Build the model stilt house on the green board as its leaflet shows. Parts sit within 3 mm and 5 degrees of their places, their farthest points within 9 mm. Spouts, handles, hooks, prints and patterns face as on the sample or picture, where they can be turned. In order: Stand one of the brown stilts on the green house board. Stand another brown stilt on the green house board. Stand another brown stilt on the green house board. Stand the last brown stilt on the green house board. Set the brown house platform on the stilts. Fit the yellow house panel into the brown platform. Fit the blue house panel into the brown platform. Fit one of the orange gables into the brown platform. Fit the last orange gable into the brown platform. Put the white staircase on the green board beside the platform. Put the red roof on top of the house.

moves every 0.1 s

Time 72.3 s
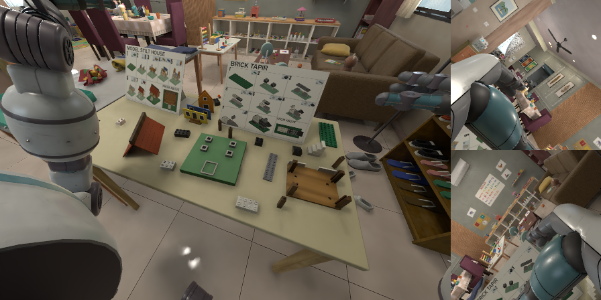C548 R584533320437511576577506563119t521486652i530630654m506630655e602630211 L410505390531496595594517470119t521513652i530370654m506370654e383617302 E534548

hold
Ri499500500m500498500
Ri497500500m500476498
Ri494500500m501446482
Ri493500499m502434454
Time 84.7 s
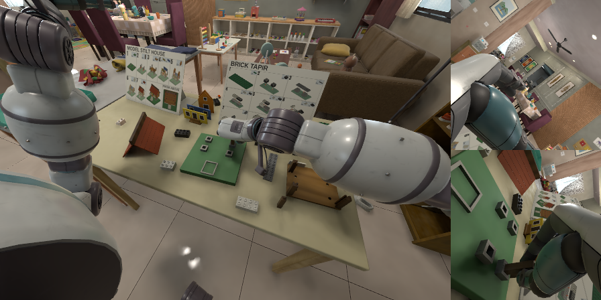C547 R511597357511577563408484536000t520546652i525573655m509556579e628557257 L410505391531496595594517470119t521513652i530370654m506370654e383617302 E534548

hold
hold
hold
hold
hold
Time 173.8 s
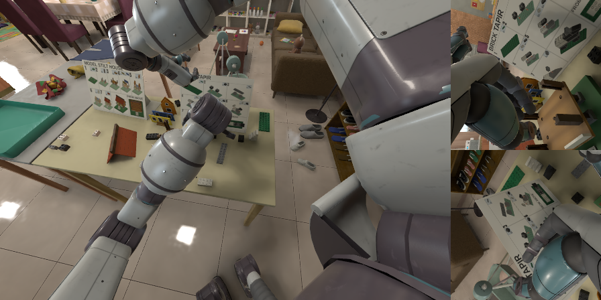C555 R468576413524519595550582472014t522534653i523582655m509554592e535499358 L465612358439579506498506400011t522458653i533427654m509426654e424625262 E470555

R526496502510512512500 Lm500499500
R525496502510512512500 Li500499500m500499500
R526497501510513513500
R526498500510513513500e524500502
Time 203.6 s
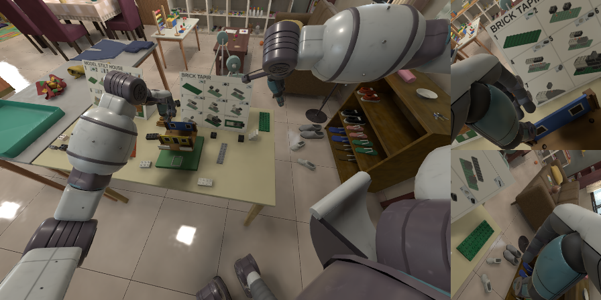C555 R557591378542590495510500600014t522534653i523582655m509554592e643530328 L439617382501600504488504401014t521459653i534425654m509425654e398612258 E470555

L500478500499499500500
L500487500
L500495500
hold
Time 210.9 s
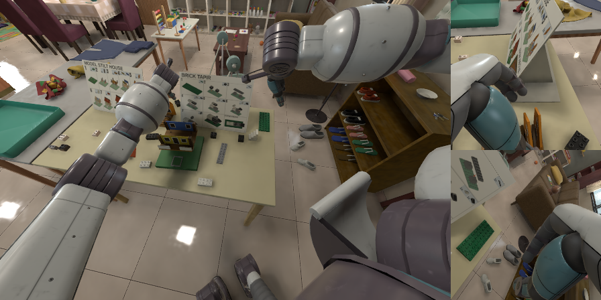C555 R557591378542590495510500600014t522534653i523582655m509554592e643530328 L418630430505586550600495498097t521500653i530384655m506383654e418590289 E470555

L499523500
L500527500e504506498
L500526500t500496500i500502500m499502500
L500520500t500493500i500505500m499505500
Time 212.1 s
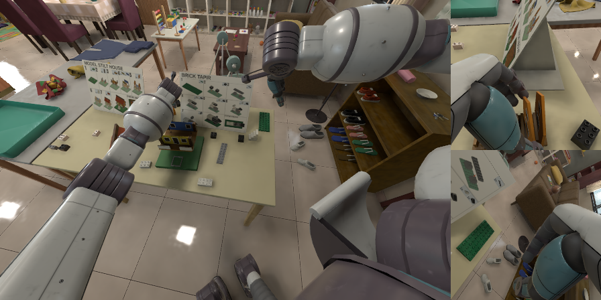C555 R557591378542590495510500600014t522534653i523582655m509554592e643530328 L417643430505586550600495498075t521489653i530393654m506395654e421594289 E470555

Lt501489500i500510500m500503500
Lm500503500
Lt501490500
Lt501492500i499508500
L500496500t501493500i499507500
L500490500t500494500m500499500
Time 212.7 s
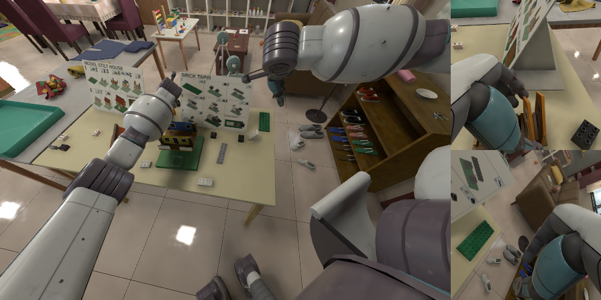C555 R557591378542590495510500600014t522534653i523582655m509554592e643530328 L417643430505587550600495498073t521489653i530393655m506398654e421594289 E470555

L500483500500502500500i500506500
L499478500500505500500t500495500
L499472497500510500500t501494500
L499469494500515500500i500507500e469496486
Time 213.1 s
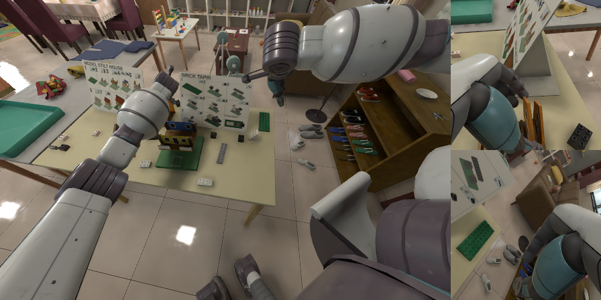C555 R557591378542590495510500600014t522534653i523582655m509554592e643530328 L417636430508586550600495493074t521489653i530393655m506397654e416593287 E470555

L500469490500519500500t501493500i500508500
L500470487500520500500
L502473483500520499500
L503476481500520499500
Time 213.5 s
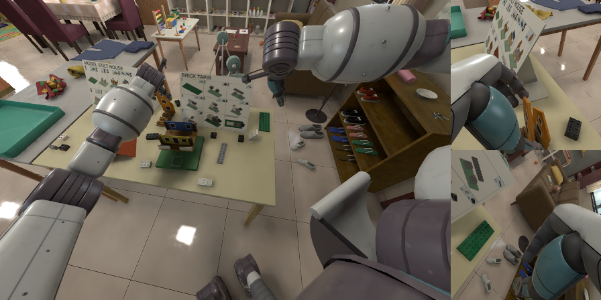C555 R557591378542590495510500600014t522534653i523582655m509554592e643530328 L418623426519587546595496468074t521489653i530393655m506397654e402592279 E470555

L503479478500520499500e467498476
L503480476500520500500
L504481473500520500500
L505483471499520499500
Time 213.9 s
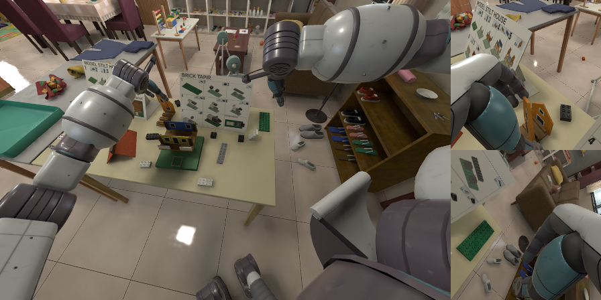C555 R557591378542590495510500600014t522534653i523582655m509554592e643530328 L420614415532587538580497441074t521489653i530393655m506397654e390592269 E470555

L505485470499520499500
L505486469499520499500e474495474
L506488468500520499500e474494473
L506488467500520499500
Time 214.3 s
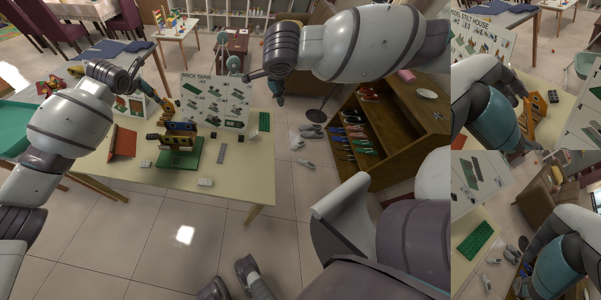C555 R557591378542590495510500600014t522534653i523582655m509554592e643530328 L423607401541587528561496421074t521489653i530393655m506397654e379590259 E470555

L506490466499520499500
L506490467499520499500
L506490468500520499500
L506492469500520499500
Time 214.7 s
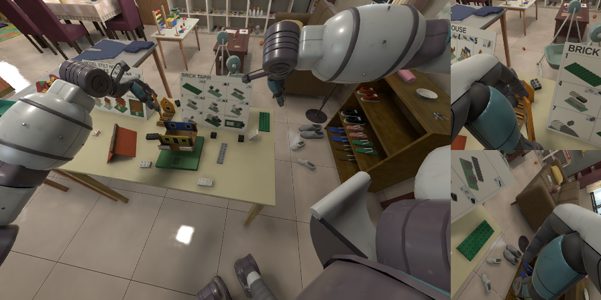C555 R557591378542590495510500600014t522534653i523582655m509554592e643530328 L426603387547587516537497407074t521489653i530393655m506397654e372589249 E470555

L505494470499519499500
L506497471499519499500
L505501476499519499500e492495489
L504505481499518500500
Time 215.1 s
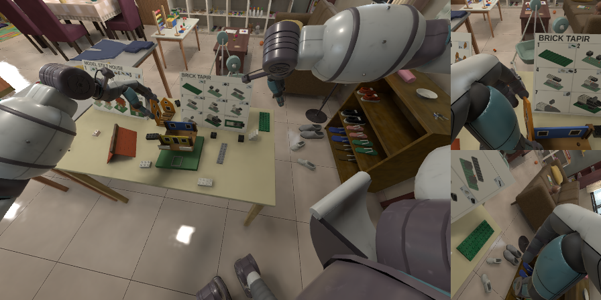C555 R557591378542590495510500600014t522534653i523582655m509554592e643531328 L428602375549587503512497401074t521489653i530393655m506397654e367587243 E470555

L502507489499513500500
L501510495499507499500
L500507499
hold
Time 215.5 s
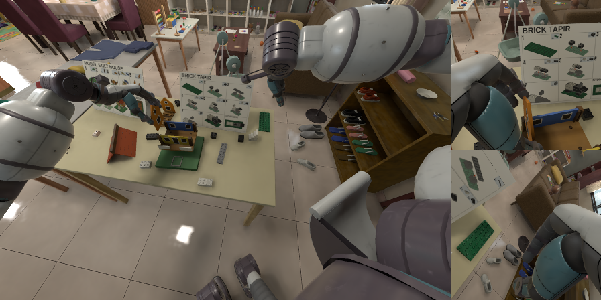C555 R557592378542590495510500600014t522534653i523582655m509554592e643530328 L429605372550587496499496400074t521489653i530393655m506397654e367588242 E470555

L500500500t502493500i499508500
hold
hold
L500503500
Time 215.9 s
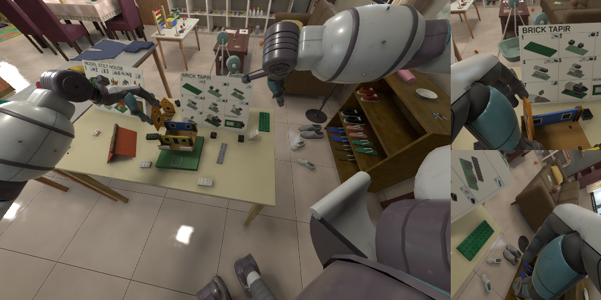C555 R557591378542590495510500600014t522534653i523582655m509554592e643531328 L428605372550587496499496400074t522489653i530393655m506397654e367588242 E470555

L500505500t501492500
L500508500
L500508500
L500509500499500501500
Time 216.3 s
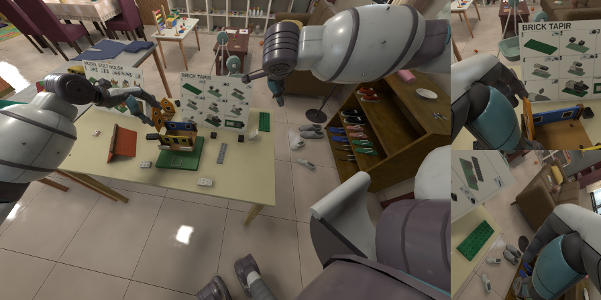C555 R557591378542590495510500600014t522534653i523582655m509554592e643530328 L428608372550587496499496400074t522489653i530393655m506397654e367589241 E470555

L500506500
L500503501
hold
hold
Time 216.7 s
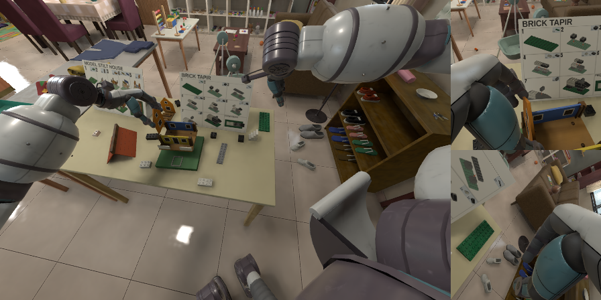C555 R557591378542590495510500600014t522534653i523582655m509554592e643530328 L428609372549587495499495400074t522489653i530393655m506397654e368589242 E470555

hold
L501500500501501500500
hold
hold
L500500500500501500500t500492500
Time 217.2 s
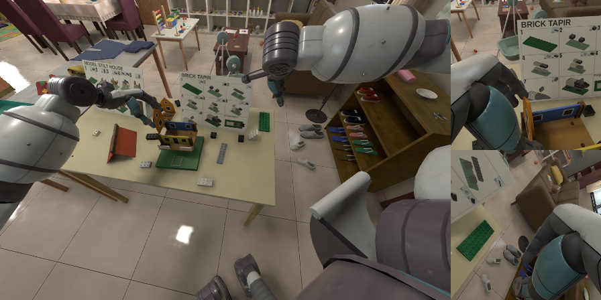C555 R557591378542590495510500600014t522534653i523582655m509554592e643530328 L429610372549587496499496400074t522489653i530393655m506397654e368590241 E470555

hold
hold
hold
hold
L499501500
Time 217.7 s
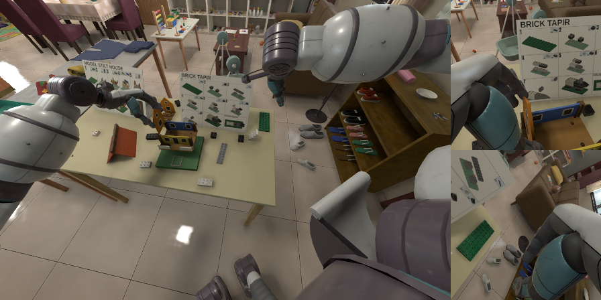C555 R557591378542590495510500600014t522534653i523582655m509554592e643530328 L429610372549587495498496400074t521489653i530393655m506397654e368590242 E470555

L500502500
L500503500
L500504500
L500504500
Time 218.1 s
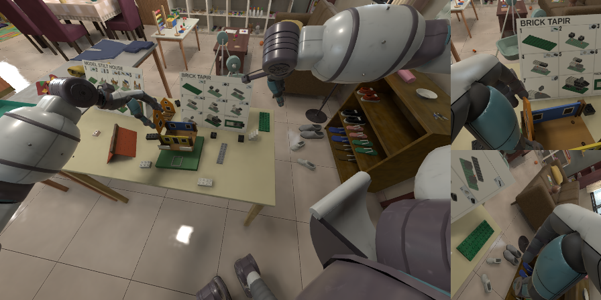C555 R557591378542590495510500600014t522534653i523582655m509554592e643531328 L428611372549587495498496400074t521489653i530393655m506397654e368590241 E470555

hold
hold
hold
L500505500
L500510500
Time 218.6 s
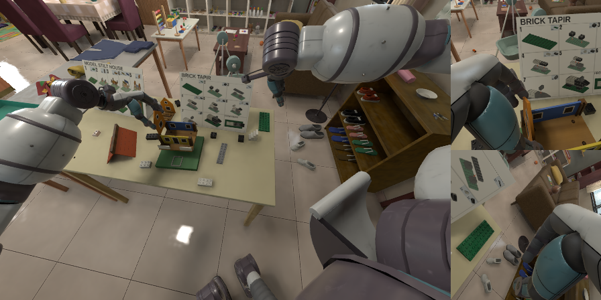C555 R557591378542590495510500600014t522534653i523582655m509554592e643531328 L429613372549587495498496400074t521489653i530393655m506397654e368591241 E470555

L500515499
L499517500
L499520500
L500519500500499499500
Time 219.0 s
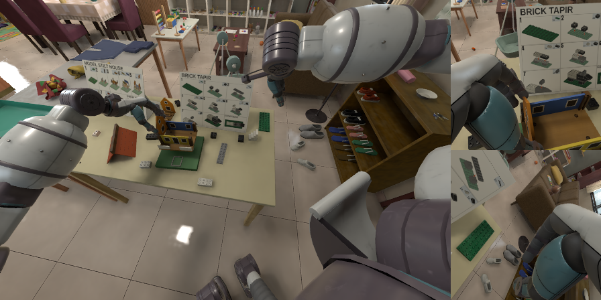C555 R557591378542590495510500600014t522534653i523582655m509554592e643530328 L428619372549587495498496400074t521489653i530393655m506397654e369594240 E470555

L500514500
L500510500
L500505500
hold
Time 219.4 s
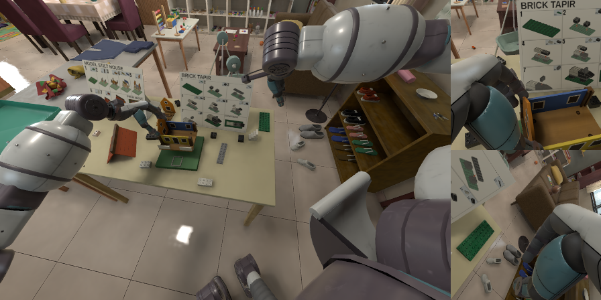C555 R557591378542590495510500600014t522534653i523582655m509554592e643531328 L428623372550587496499496400074t521489653i530393655m506397654e370596239 E470555

hold
Lt500496500i500504500
L500500500t500501500i500501500
Li500499500m500499500
hold
Lt500501500i500499500m500498500
Li500499500m500498500
L500499500t500505500i500495500m500494500
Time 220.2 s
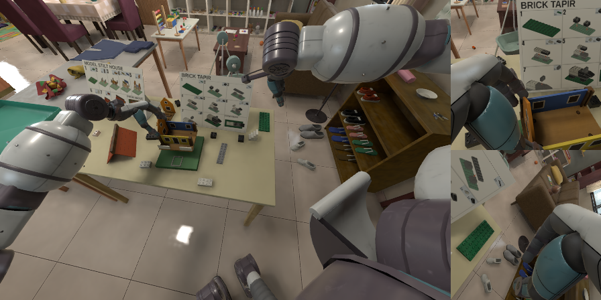C555 R557591378542590495510500600014t522534653i523582655m509554592e643530328 L428623372550587495499496400078t521491653i530391655m506395654e370596239 E470555

Lt500508500i500492500m500490500
Lt500508500i500493500m500490500
Li500497500
hold
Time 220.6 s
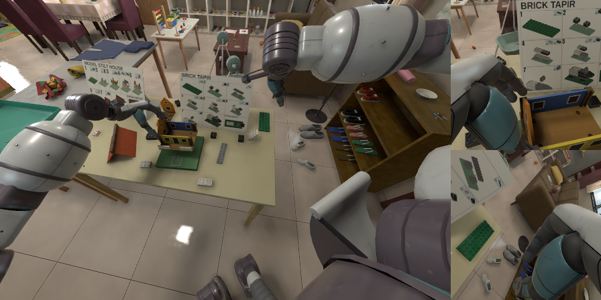C555 R557591378542590495510500600014t522534653i523582655m509554592e643531328 L428623372550587495499496400094t521499653i530384655m506385654e370596239 E470555

L500499500
L500495500
L500489500e496492502
L500480500
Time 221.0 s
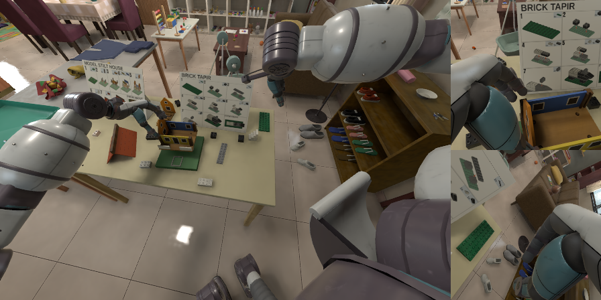C555 R557591378542590495510500600014t522534653i523582655m509554592e643530328 L429621372550587495499496400096t521500653i530384655m506384654e370594239 E470555

L500472500
L500463500
L500459500
L500462500
